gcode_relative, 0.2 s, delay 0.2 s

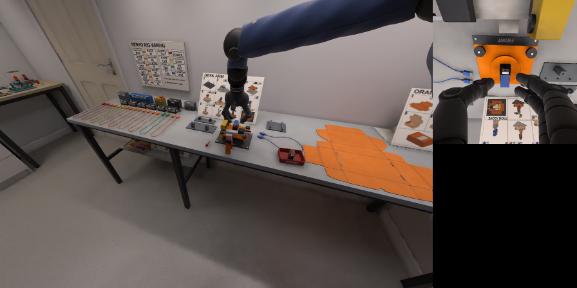R 829 -70 909, 29 -8 -95, 32 95 2, 42, tips 0 -33 177, 15 31 178, -15 31 178. Base. Head 3 38. Camera 143 1 1283, 78 4 -62, 5 -100 0

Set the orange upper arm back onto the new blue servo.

G91 G1 X-20.2 Y5.7 Z31.9 A-0.7 B-0.8 C0.6 S41.7
